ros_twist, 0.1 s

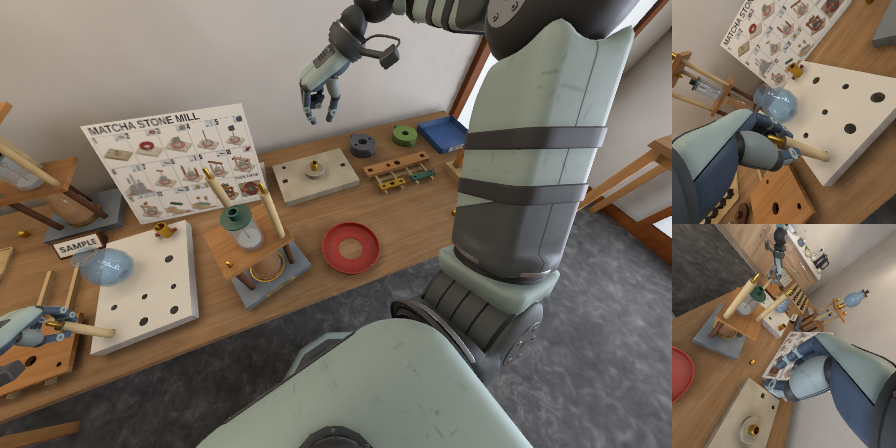R 494 -234 362, 0 0 -100, 28 96 0, 10, tips 13 23 105, 13 55 105, 5 36 62, -8 34 55. L 446 389 143, 0 0 -100, -97 24 0, 12, tips 15 -33 104, 18 -59 106, 3 -55 105, -8 -34 55. Base. Head -32 57. Camera 113 -35 629, 46 -28 -84, -52 -85 0

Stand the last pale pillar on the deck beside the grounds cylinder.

right_twist: {linear: {x: 0.000, y: 0.000, z: 0.000}, angular: {x: 0.00, y: 0.00, z: 0.00}}
right_gripper: {position: 0.010}
right_thumb: {thumb_x: 0.000, thumb_y: 0.000, thumb_z: 0.000}
right_index: {index_x: 0.000, index_y: 0.000, index_z: 0.000}
right_middle: {middle_x: 0.000, middle_y: 0.000, middle_z: 0.000}
right_ring: {ring_x: 0.000, ring_y: 0.000, ring_z: 0.000}
left_twist: {linear: {x: -0.001, y: 0.002, z: 0.006}, angular: {x: 0.00, y: 0.00, z: 0.00}}
left_gripper: {position: 0.000}
left_thumb: {thumb_x: -0.004, thumb_y: -0.016, thumb_z: -0.006}
left_index: {index_x: 0.000, index_y: 0.000, index_z: 0.000}
left_middle: {middle_x: 0.000, middle_y: 0.000, middle_z: 0.000}
left_ring: {ring_x: 0.000, ring_y: 0.000, ring_z: 0.000}
cmd_vel: {linear: {x: 0.000, y: 0.000}, angular: {z: 0.00}}
head: {pan: 0.00, tilt: 0.00}
